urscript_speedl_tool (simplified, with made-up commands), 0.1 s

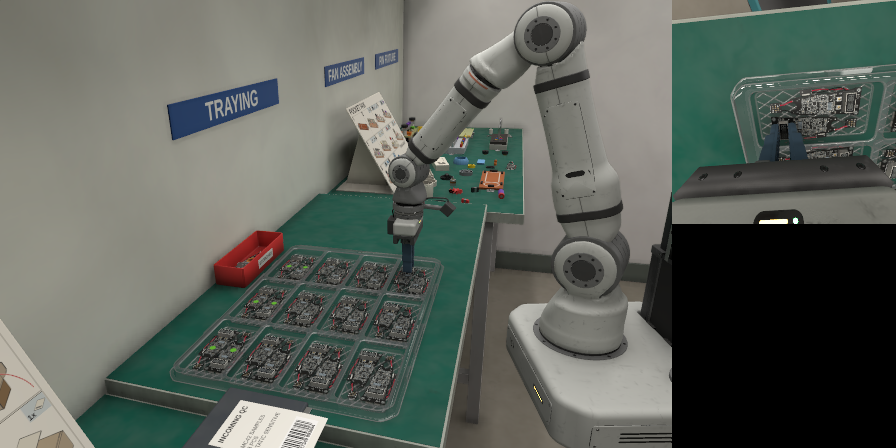R 147 514 1079, 1 100 0, -31 0 -95, 12. Base. Camera 1410, -1 35 94, 100 3 0

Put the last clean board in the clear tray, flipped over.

speedl(in_tool([0.000, 0.000, 0.000, 0.00, 0.00, 0.00]), a=5)
rq_move(198)
set_base([0.000, 0.000, 0.00])
